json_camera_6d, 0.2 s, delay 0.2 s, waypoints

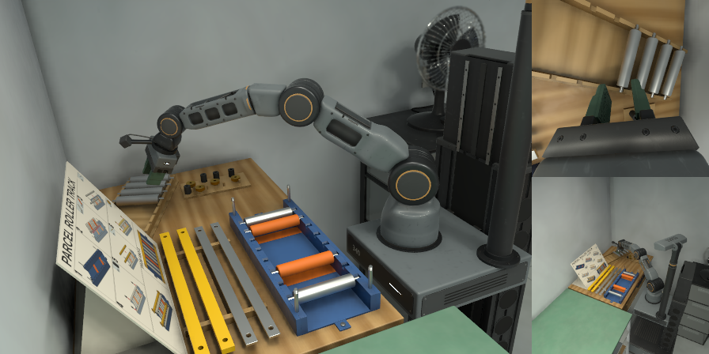R -318 -4 1270, -44 74 52, -39 -67 63, 34. Base. Camera 616, -8 -91 -42
{"arm": {"position": [-0.318, -0.004, 1.270], "rotation": [-0.810, -0.072, -0.582, -0.391, -0.672, 0.628], "gripper": 0.034}, "base": [0.000, 0.000, 0.000]}

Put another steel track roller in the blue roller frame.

{"arm": {"position": [-0.348, 0.007, 1.295], "rotation": [-0.827, -0.366, -0.428, -0.116, -0.633, 0.766], "gripper": 0.034}, "base": [0.000, 0.000, -0.001]}
